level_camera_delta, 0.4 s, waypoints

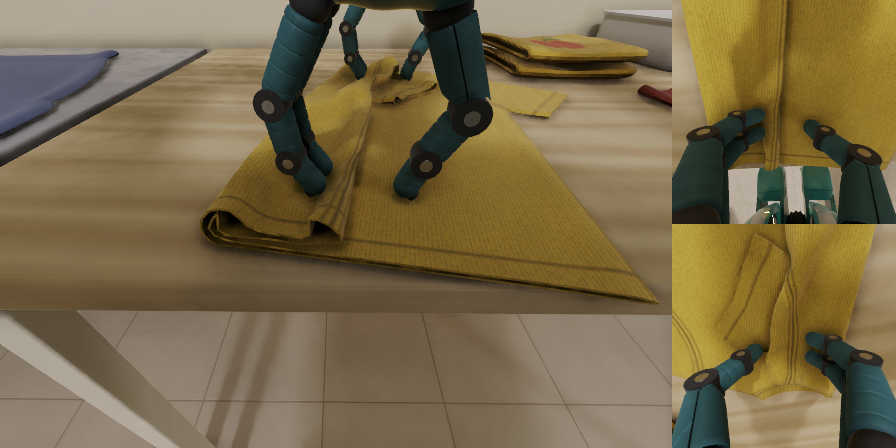R 66 90 448, -2 100 0, -98 -2 18, 47, tips 0 -33 146, 12 31 147, -12 31 147. L 17 95 168, -4 100 1, 98 4 -17, 43, tips 0 31 146, 12 -29 146, -12 -29 147. Base. Head 0 40. Camera 895, 0 64 76, 100 0 0

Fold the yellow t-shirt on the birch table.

R494503501500500500512t500494500i500506500m500506500 L496502501500500500509t500505500i500496500m500495500 B500500500
